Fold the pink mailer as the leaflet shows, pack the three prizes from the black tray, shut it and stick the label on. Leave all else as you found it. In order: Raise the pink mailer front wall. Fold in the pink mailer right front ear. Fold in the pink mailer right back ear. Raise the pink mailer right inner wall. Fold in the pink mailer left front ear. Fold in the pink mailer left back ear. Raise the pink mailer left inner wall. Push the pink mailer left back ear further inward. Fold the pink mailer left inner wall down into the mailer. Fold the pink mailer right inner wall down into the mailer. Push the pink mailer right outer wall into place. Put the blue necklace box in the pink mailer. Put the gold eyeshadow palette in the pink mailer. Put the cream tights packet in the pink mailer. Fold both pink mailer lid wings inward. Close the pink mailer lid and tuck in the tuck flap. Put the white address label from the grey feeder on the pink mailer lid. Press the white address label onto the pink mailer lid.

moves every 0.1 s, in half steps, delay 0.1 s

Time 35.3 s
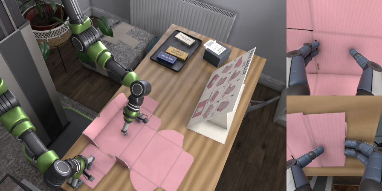C553 R448773347505600507446508416047t500467630i512532631m488532630e378698387 L498769406500600500445500417078t500548644i512455646m488451645e444695475

R507500505
R505494505
R505488503
R505482503m500498500
R505474505i500497499m500497499
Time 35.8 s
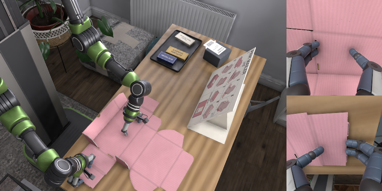C553 R449771348505600507446509417049t500467630i512534631m488534631e377698388 L498769406500600500445501417078t500548644i512455646m488451645e444695475

R507468509
R510464513i500496499m500496499
R515462518
R518464524i500495499m500495499
R520468529i500494498
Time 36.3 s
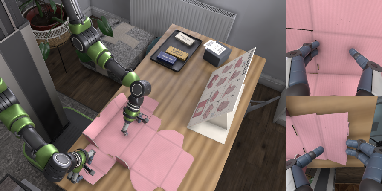C553 R450762350505600507445508417050t500467630i512534631m488534631e376699390 L498769406500600500445501417078t500548644i512455647m488451645e444695475

R523470533m500494498
R526476537i500494498m500494498
R526478537
R518478524i500496499m500495499
R505482503i500498500m500497500
